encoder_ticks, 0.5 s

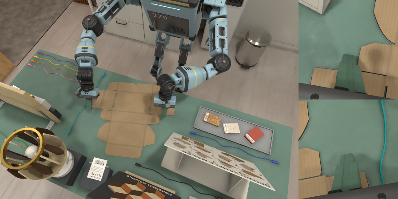R joints 100 26 -85 51 74 -49 14, 757 -238 898, 54 14 -83, 25 -97 0, 0. L joints 87 24 -65 80 43 -87 61, 650 176 904, 41 10 -90, 24 -97 0, 0. Torso joints 445. Base. Camera 1061 320 1913, -41 -22 -88, -38 92 -6
3181,2344,1079,2632,2885,1490,2210,0,3038,2326,1308,2956,2533,1061,2745,0,445,0,0,2048

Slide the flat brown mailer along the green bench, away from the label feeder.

3166,2337,1079,2624,2876,1506,2212,0,3024,2326,1305,2951,2523,1078,2745,0,445,0,0,2048
